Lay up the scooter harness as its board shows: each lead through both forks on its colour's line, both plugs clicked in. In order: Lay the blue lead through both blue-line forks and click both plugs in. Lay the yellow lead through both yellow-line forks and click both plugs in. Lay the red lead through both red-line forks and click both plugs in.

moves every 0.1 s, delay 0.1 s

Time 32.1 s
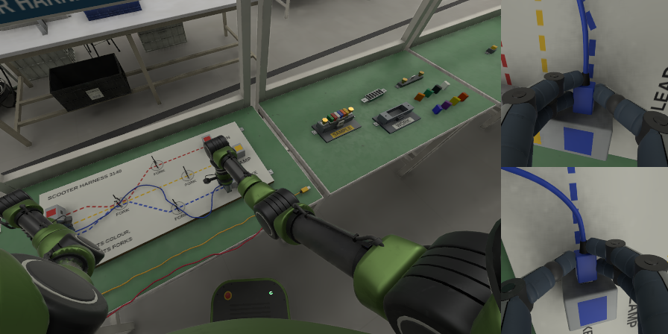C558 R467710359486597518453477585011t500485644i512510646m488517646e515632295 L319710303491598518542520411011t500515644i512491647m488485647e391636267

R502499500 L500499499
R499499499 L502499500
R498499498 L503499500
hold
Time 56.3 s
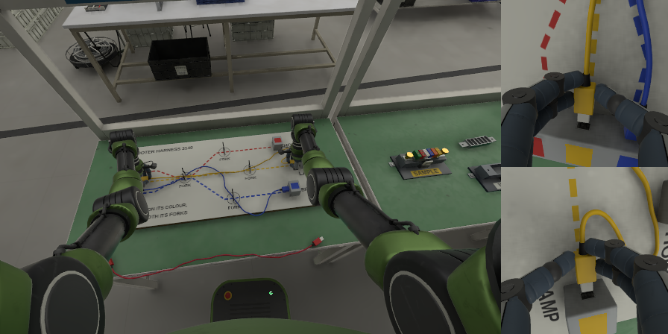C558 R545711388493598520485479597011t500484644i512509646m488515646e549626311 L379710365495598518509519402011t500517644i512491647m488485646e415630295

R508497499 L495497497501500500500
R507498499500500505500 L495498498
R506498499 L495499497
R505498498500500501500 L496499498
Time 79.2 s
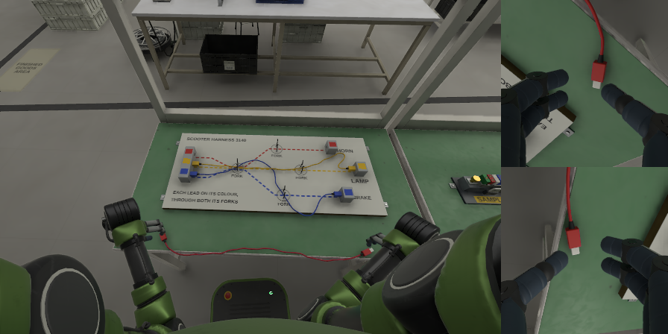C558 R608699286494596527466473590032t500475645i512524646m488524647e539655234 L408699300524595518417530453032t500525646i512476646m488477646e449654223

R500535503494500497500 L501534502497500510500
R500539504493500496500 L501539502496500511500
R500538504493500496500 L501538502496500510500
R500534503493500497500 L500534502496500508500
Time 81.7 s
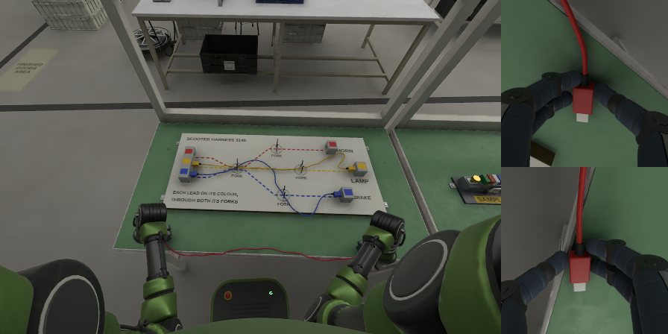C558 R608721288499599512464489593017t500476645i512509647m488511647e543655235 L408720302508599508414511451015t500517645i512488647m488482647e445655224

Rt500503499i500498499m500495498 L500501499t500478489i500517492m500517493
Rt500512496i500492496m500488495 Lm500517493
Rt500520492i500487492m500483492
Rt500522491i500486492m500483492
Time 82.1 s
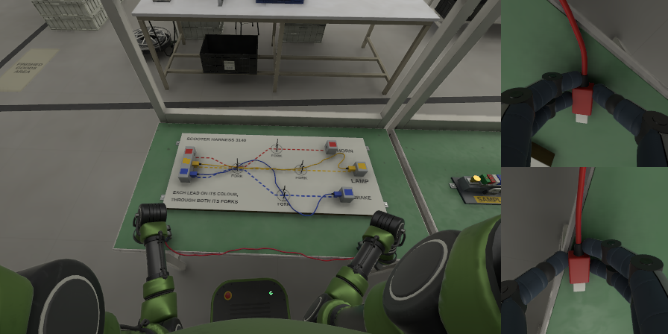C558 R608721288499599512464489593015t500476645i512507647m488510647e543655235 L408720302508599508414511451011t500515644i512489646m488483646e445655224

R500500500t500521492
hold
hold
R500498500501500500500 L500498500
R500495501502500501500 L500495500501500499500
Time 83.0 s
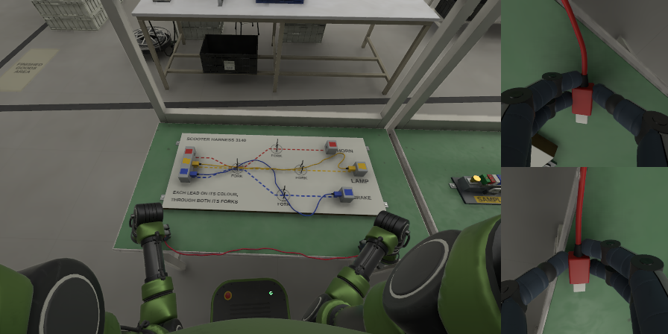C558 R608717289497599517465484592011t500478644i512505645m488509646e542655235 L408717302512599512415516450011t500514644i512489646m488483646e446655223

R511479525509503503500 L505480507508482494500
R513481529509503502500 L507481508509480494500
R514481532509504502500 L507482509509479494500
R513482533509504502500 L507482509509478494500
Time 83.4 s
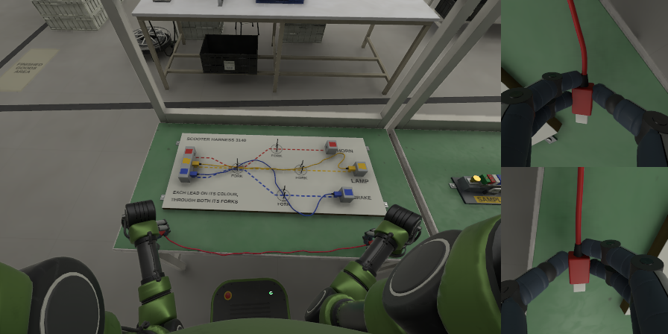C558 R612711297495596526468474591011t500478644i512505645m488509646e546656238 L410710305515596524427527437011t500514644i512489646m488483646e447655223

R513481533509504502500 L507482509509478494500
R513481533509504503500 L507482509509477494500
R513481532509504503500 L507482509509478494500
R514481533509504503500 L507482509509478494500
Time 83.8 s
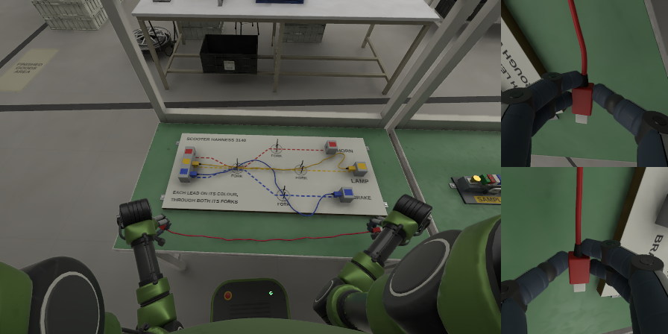C558 R616705308494593536473464589011t500478644i512505645m488509646e551656244 L412705308513592537447538424011t500514644i512489646m488483646e447654222

R514481533509504502500 L507483510509478494500
R514481533508504502500 L507483510509478494500
R513481532509503502500 L508483510509477494500
R513481533509503502500 L508482509509478494500
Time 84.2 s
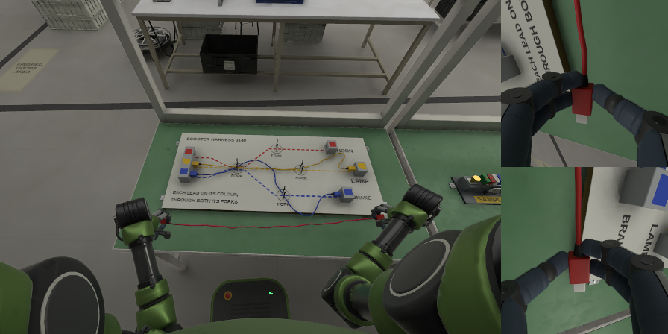C558 R620699319494589544478456587011t500478644i512505645m488509646e558655250 L414699312508587548469548418011t500514644i512489646m488483646e448654221

R513481533509503502500 L508482509509478494500
R514481535508503502500 L508482509509479494500
R515482539 L511483508509481495500
R517482546503499501500 L514484508508483496500
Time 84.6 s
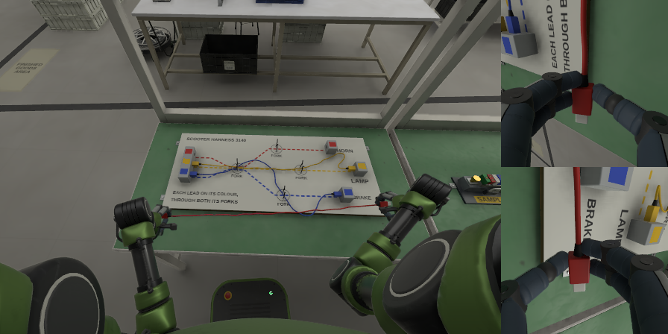C558 R625694330493585552482447583011t500478644i512505645m488509646e564654256 L417694315501582558492558419011t500514644i512489646m488483646e448654219

R519484554498496500500 L519486506506486498500
R520487561494494499500 L524489503504488499500
R521491565491493497500 L529493498502490500500
R521495566489492496500 L533497494500490500500
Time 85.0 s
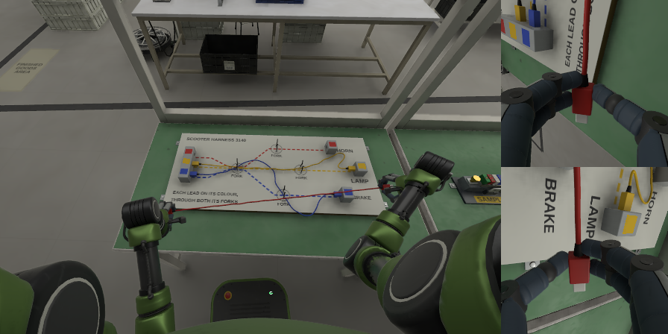C558 R630690345491586551480448583011t500478644i512505645m488509646e574650269 L422690318494578562505562422011t500514644i512489646m488483646e447653215

R521499563490491496500 L534503490499490499500
R519503556493491497500 L532507487498491499500
R514504541497493498500 L525508488498493499500
R508504526499495499500 L516506490498495500500
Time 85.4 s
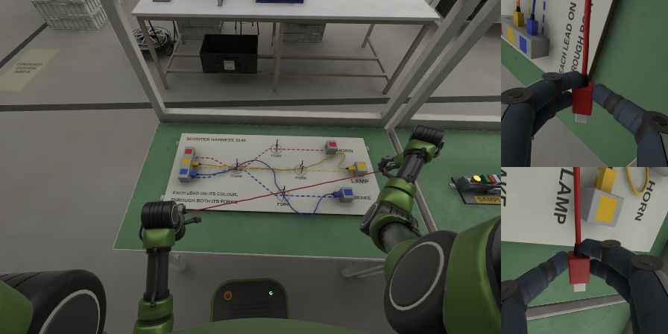C558 R637690367489591540469459586011t500478644i512505645m488509646e585637288 L434690315487579560514562423011t500514644i512489646m488483646e442652210

R504502512 L508504493
R502500504
hold
hold
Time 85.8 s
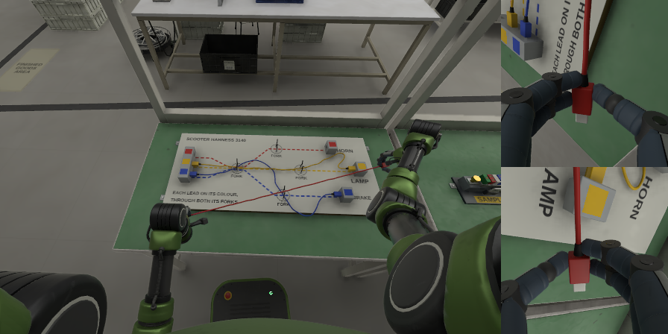C558 R638691372488592539466460585011t500478644i512505645m488509646e588631295 L437691313485579559517561422011t500514644i512489646m488483646e439652209

hold
hold
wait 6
B504502504
B513506513
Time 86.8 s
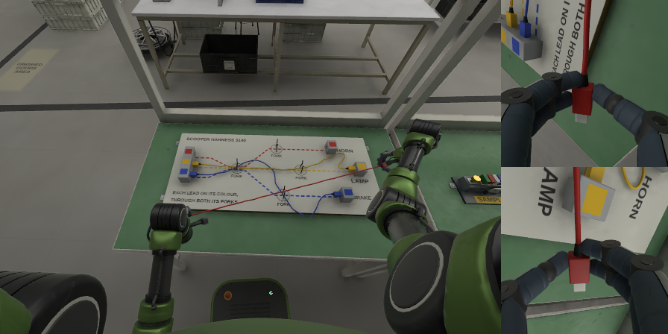C558 R638691372488591539466460585011t500478644i512505645m488509646e588630295 L437691313485579559517561422011t500514644i512489646m488483646e439652209

B525512524
B535518535
B543522543
B547524547
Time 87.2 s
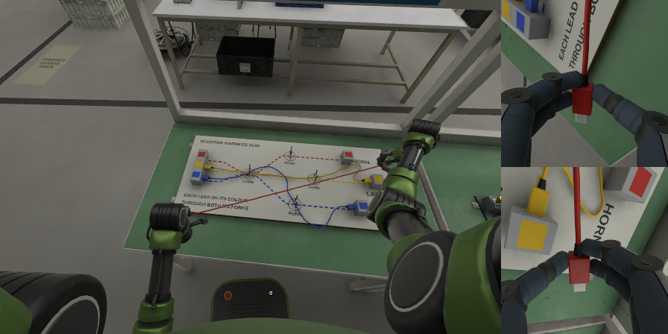C557 R637691374488591539466459585011t500478644i512505645m488509646e589631294 L436691314484579559517561423011t500514644i512489646m488483646e439652210

B548524548
B544523544
B536519537
B526514527
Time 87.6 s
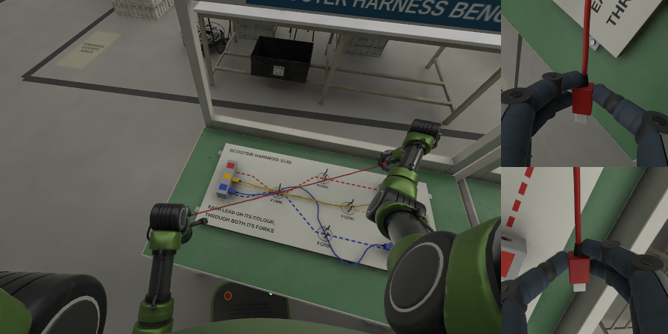C558 R639691371489592538466460585011t500478644i512505645m488509646e591630290 L437692312485580558517560422011t500514644i512489646m488483646e441651205

B514507516
hold
R504500495
hold
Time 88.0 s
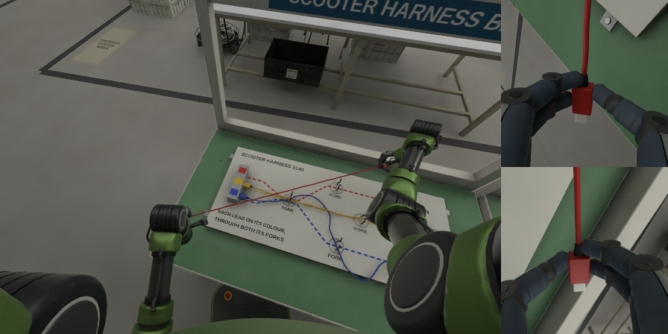C558 R639691371489592539466460585011t500478644i512505645m488509646e589631294 L438691312485580559517561422011t500514644i512489646m488483646e440651207

hold
hold
hold
hold
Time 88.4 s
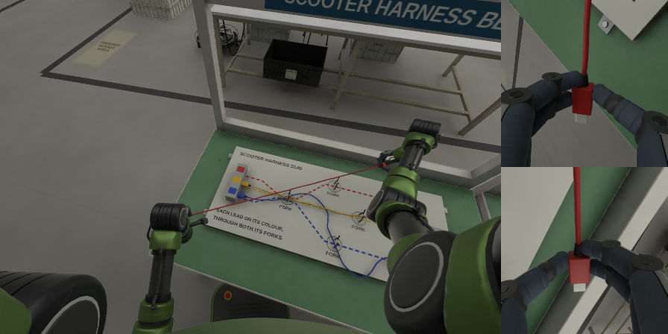C558 R638691373488591539466460585011t500478644i512505645m488509646e588630296 L437691313485579559517561422011t500514644i512489646m488483646e439652209

hold
hold
hold
hold
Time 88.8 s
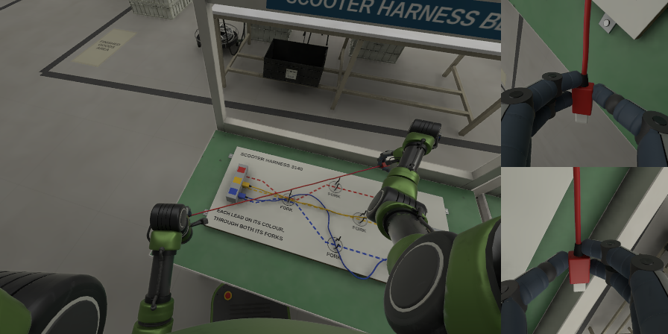C558 R639691372488591539466460585011t500478644i512505645m488509646e588630295 L437691313485580559517561422011t500514644i512489646m488483646e439651209

hold
hold
R499501499 L498502499
R499504499499500499500 L498505499499500500500
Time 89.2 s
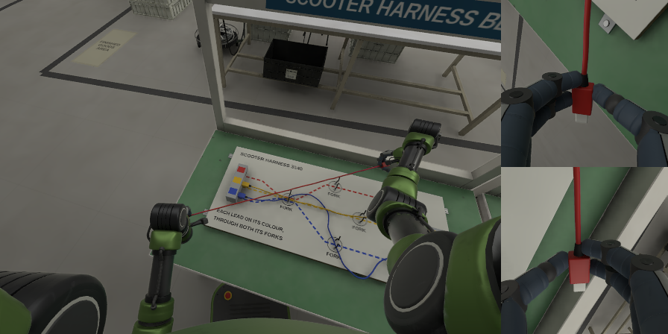C558 R638691372488591539466460585011t500478644i512505645m488509646e588630295 L437691313485580559517561422011t500514644i512489646m488483646e439652209

R500511498498500499500 L497512499497501499500
R500518498497500499500 L496519499495502499500
R500523498499500500500 L495524500494504499500
R500525498501500501500 L495526501494506499500
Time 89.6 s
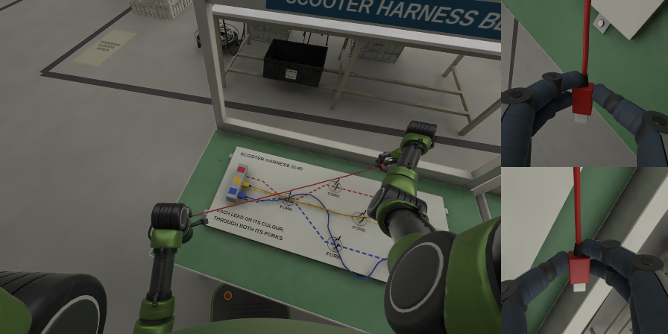C558 R638694373489592537466462586011t500478644i512505645m488509646e589629297 L437694313486581557517559421011t500514644i512489646m488483646e440652210

R501525497504500502500 L495525501493508499500
R501525497506500502500 L496525501493510499500
R501524496507500503500 L496524500493510499500
R501524496507500503500 L496523500493511499500
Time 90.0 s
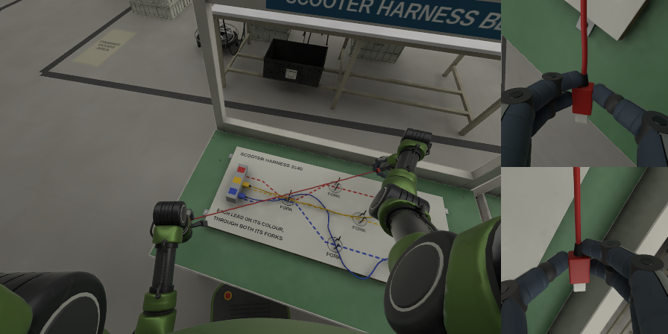C558 R638703373487591540466458584011t500478644i512505645m488509646e590629297 L437703314492585551511552415011t500514644i512489646m488483646e441653213

R501522496507500503500 L496522501494511499500
R501520497506500503500 L497520501494512499500
R500516497505500502500 L500515503496513500500
R499510497 L505510503497514500500
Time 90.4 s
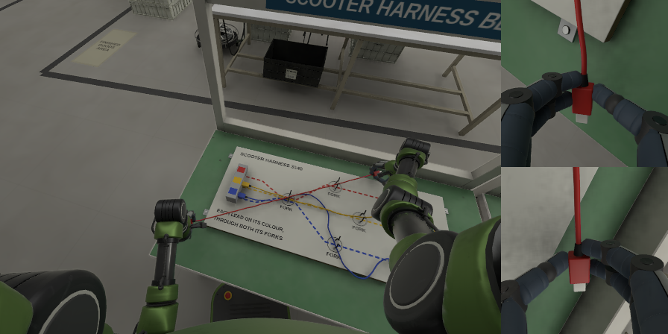C558 R639710372483587546468451581011t500478644i512505645m488509646e591629295 L436710315499589546501546411011t500514644i512489646m488483646e441654218

R499505497500502499500 L514504504499514501500
R498501497498503497500 L522500506501513501500
R497499497496503496500 L529497507502512501500
R496498497495503495500 L533495508502511500500
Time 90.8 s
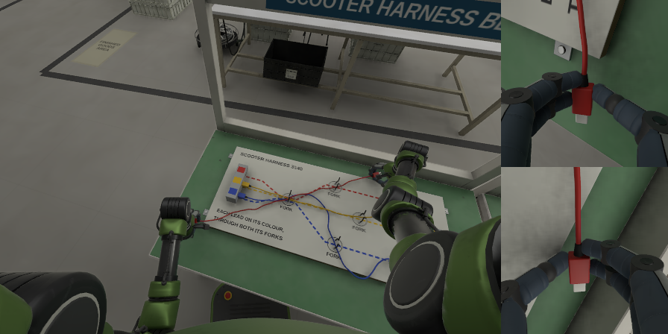C558 R639712372485588546468452582011t500478644i512505645m488509646e591629295 L441711316505589545488545412011t500514644i512489646m488483646e440654220

R496498498494504495500 L536494509502510500500
R497498498494504496500 L537492510503509500500
R497498497494505497500 L539488512504508499500
R499497495495506497500 L540484513505506499500
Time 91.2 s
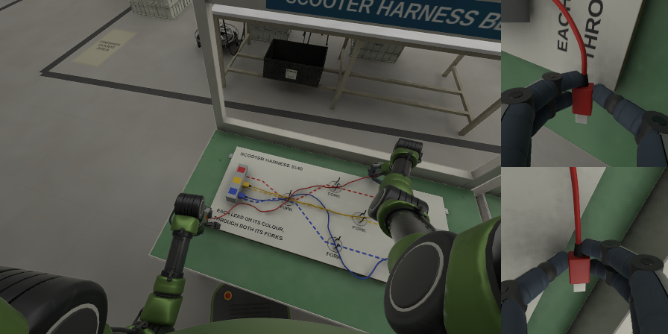C558 R638712371491591541470459586011t500478644i512505645m488509646e589629296 L453709320509588547478548415011t500514644i512489646m488483646e438655223

R498497494495506498500 L541481515505505498500
R499497493495507498500 L542480516505504498500
R499497492495508499500 L543483520505504498500
R499497490494509499500 L544487522504504498500
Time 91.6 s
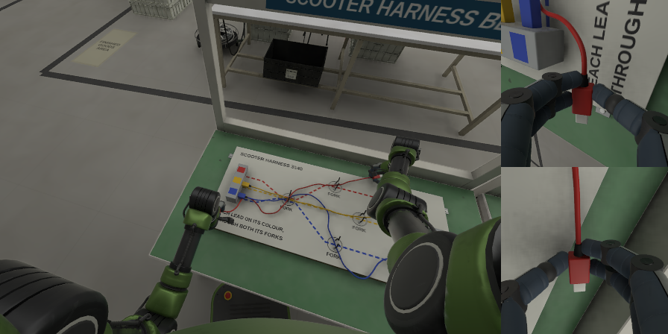C558 R638712370496593536475464590011t500478644i512505645m488509646e588629297 L466704325513585551474552419011t500514644i512489646m488483646e437655228

R499497488493510499500 L545492526503504499500
R499497486493510499500 L545495529502503499500
R500497483492511499500 L544497533
R500497481491512499500 L543498536499501500500
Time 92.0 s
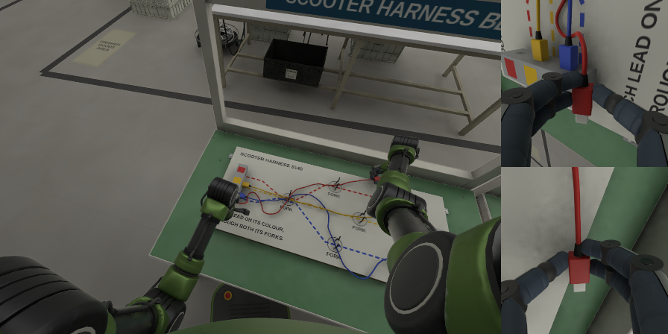C558 R638711366501596529485471594011t500478644i512505645m488509646e588629298 L481701334515583553472555421011t500514644i512489646m488483646e441656238

R501497478491513499500 L540499539498501500500
R501497476491514499500 L537500542496500501500
R501498472492514500500 L533501545494500502500
R501498470494515500500 L530502548491500503500
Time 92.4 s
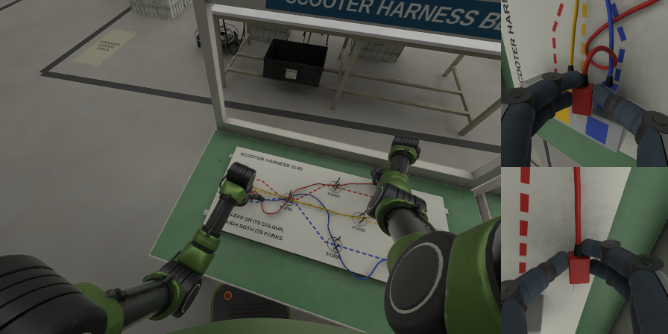C558 R639711359505598519498481598011t500478644i512505645m488509646e588629297 L494702346515585551471553420011t500514644i512489646m488483646e449654254

R501498468497514500500 L525503549487500504500
R501499468499514500500 L521506548484500505500
R501499473500511500500 L515510541482500506500
R501499479500508500500 L509514530482500506500
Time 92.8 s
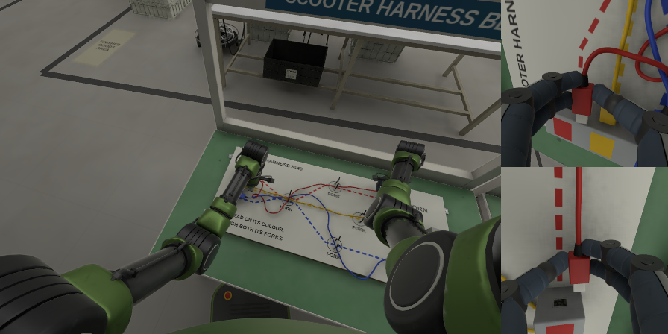C558 R639711351508599515512484598011t500478644i512505645m488509646e587634292 L501703360511591540469542415011t500514644i512490646m488483646e460645276

R501498487500505500500 L504516518485500505500
R501498492 L500515508489500503500
L498511501493500502500
L497507498
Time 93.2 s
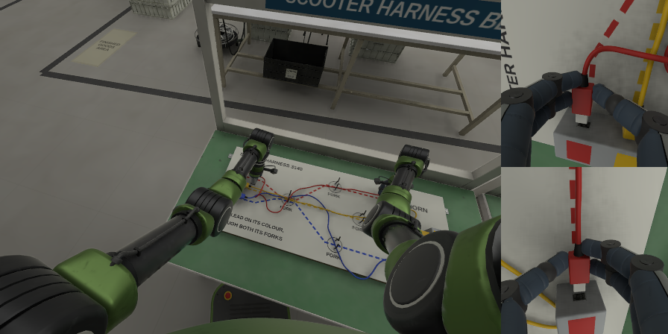C558 R640711345508599514519484597011t500478644i512505645m488509646e586637287 L504709368505597523467523409011t500514644i512490646m488483646e469630295

L498503498
hold
hold
hold
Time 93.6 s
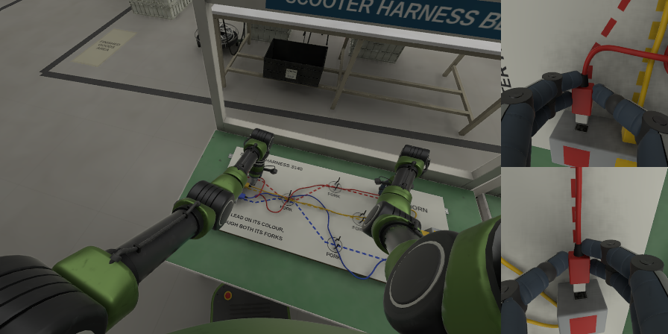C558 R640711345508599514520484597011t500478644i512505645m488509646e586637287 L503711368505598521467521408011t500514644i512489646m488483646e470627298

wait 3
R498498498 L498498497
hold
R498498498
hold
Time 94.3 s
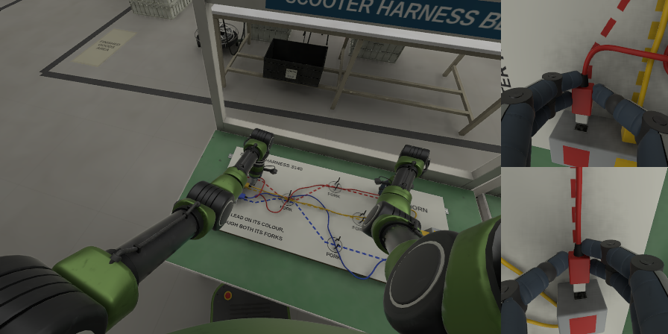C558 R640711345508599514519484597011t500478644i512505645m488509646e586637287 L503710368505598520467521408011t500514644i512489646m488483646e470627298

hold
R500498499 L497499499
R502498498 L496499500501500499500
R504498498 L494499500501500498500
R506499497500500501500 L493498501
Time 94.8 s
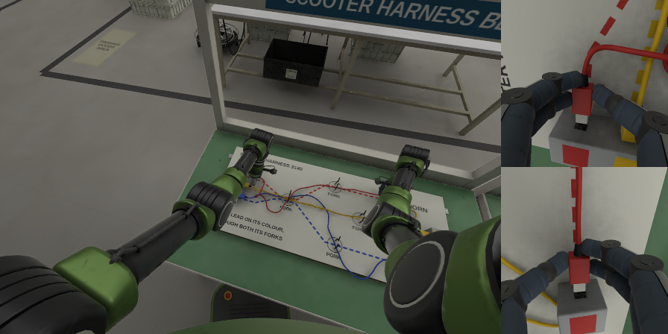C558 R640711345508599514519484597011t500478644i512505645m488509646e586637287 L503710368505598521467521408011t500514644i512489646m488483646e469628297

R506499498 L492498501501500498500
R506499498 L493498502
R505499497 L493499501
R504498497 L494499500
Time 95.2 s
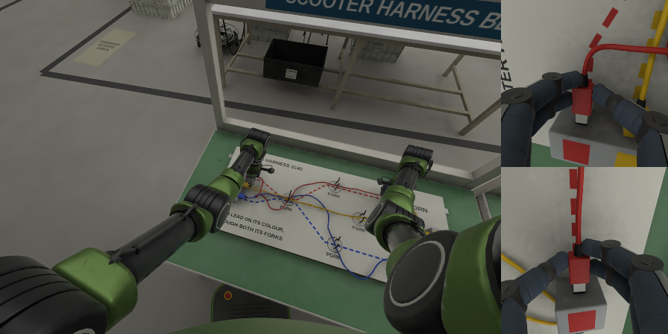C558 R642711345507599514520484597011t500478644i512505645m488509646e588635288 L501710369507597521467523408011t500514644i512489646m488483646e468629297

R503498497 L494499500
hold
hold
hold
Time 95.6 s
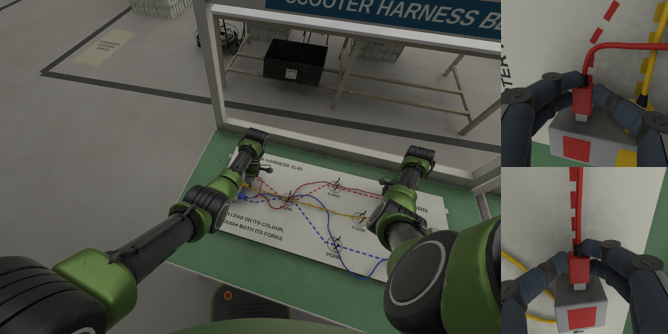C558 R644711344507599514520485597011t500478644i512505645m488509646e588635288 L500710369507597522467523408011t500514644i512489646m488483646e467630296

R502498498 L496499500
R503498497 L494499500
R506498496 L491499501
R509498496 L489499502
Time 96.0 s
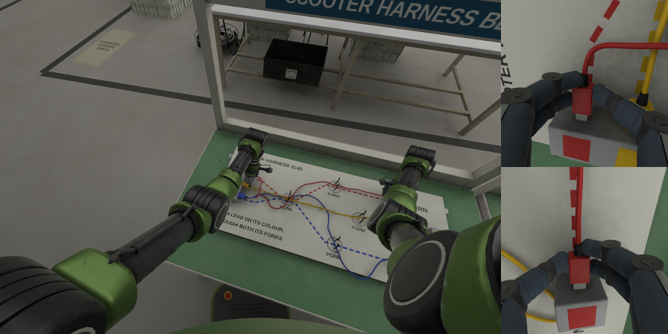C558 R644711344507599514520485597011t500478644i512505645m488509646e589635288 L499710369507597521467523408011t500514644i512489646m488483646e467630296

R512498495 L487499502
R512499495 L487499502
R511498495 L487499502
R508498496
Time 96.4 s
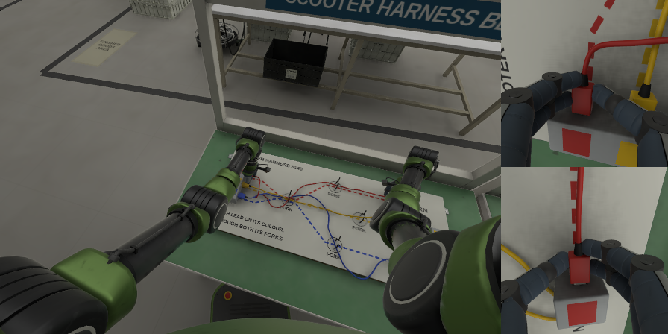C558 R646711344506599514519485597011t500479644i512505645m488509646e590634289 L497710370508597521467523408011t500514644i512489646m488483646e465630296

R503498498 L494499500
R500497499 L497499499
R498497499 L500499499
R497498500 L501499498
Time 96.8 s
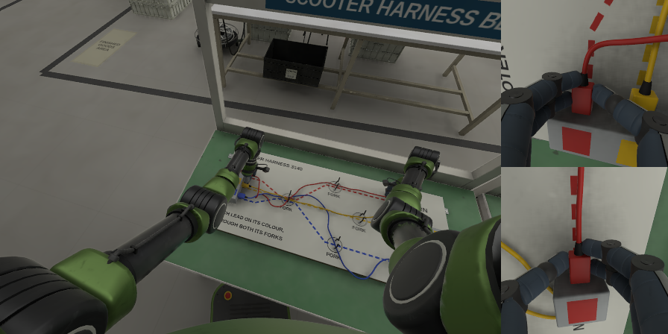C558 R647711343507599514520485597011t500479644i512506645m488509646e591633289 L497710370508597521467523409011t500514644i512489646m488483646e465630296

R497498500
hold
hold
R498498499t500518493i500489494m500486493 L499499499t500483493i500514494m500515494
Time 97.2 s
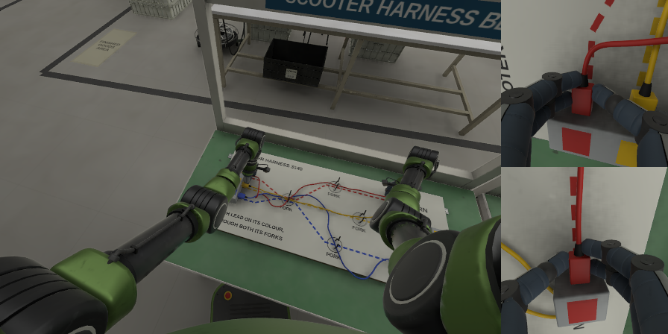C558 R646711344508599514520485597011t500479644i512505645m488509646e590634288 L497710370507597522467523408011t500514644i512489646m488483646e466630297

R499498499t500510497i500501498m500497497 L498499499t500494497i500503497m500507497
Rt500500501i500513501m500510500 Lt500506501i500491500m500497500
Rt500497501i500518501m500514500 Lt500510501i500487500m500494500
Rt500496502i500517502m500514501 L498498499t500511502i500486501m500493500
R499497499t500496501i500510501m500509501 L499498499i500491501
R498496499501500500500m500503501 L500496498t500503501i500497501m500498501
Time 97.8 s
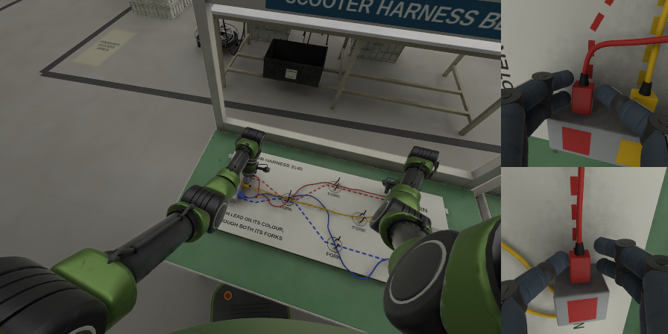C558 R647710344508599514520485597027t500476645i512520646m488521646e590634289 L497710370507597522467523408026t500522645i512479646m488478646e466630297

R498493498503501500500t500499500 L500493497502500499500m500500501
R497488498507502499500t500501500m500499500 L501488497505499498500i500501500m500501500
R496483497512503498500 L501484496508498497500
R495478496517504498500 L501480495511497496500
